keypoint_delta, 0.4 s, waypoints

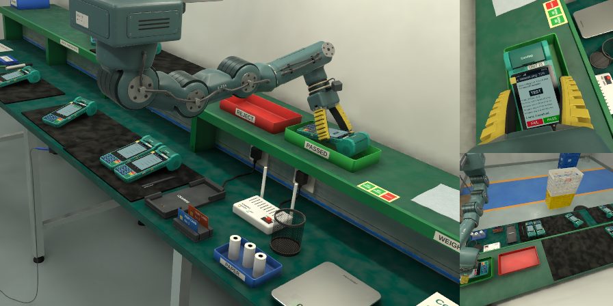R 363 593 1452, 41 82 -40, -74 4 -67, 78. Base. Camera 827, 4 42 91, 100 -9 0

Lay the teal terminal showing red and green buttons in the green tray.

R502514499491501488504498504 B500500500
